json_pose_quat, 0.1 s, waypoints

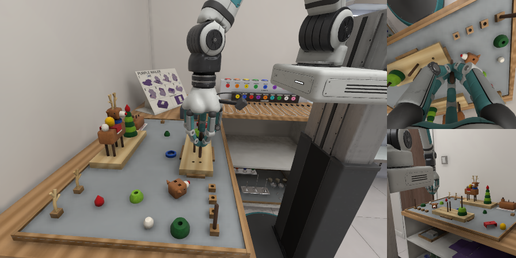R 442 226 1025, 0 1 -100, 97 23 0, 4, tips 0 -9 146, 10 -3 147, 6 9 146, -6 8 146, -9 -3 148. Base. Camera 444 677 1249, 4 -92 -39, -100 -6 3
{"arm": {"position": [0.442, 0.226, 1.025], "rotation": [0.002, -0.619, -0.785, -0.003], "gripper": 0.004, "thumb": [0.000, -0.009, 0.146], "index": [0.010, -0.003, 0.147], "middle": [0.006, 0.009, 0.146], "ring": [-0.006, 0.008, 0.146], "little": [-0.009, -0.003, 0.148]}, "base": [0.000, 0.000, 0.000]}

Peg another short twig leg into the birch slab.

{"arm": {"position": [0.460, 0.167, 1.017], "rotation": [-0.001, -0.619, -0.785, 0.000], "gripper": 0.000, "thumb": [0.000, -0.001, 0.142], "index": [-0.003, 0.001, 0.139], "middle": [-0.001, -0.001, 0.139], "ring": [0.002, -0.002, 0.139], "little": [0.006, 0.002, 0.138]}, "base": [-0.001, 0.000, 0.000]}
